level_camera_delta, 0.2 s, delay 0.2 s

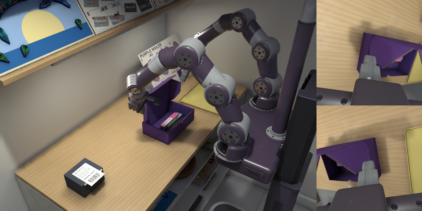R 114 762 1375, -40 90 -18, 55 39 74, 0. L -99 762 1080, 4 90 44, 52 -40 76, 0. Base. Camera 962, -2 56 83, 100 3 0

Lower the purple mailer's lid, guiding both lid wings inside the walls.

R469493527495506501500 L464492521503495496500 B500500500
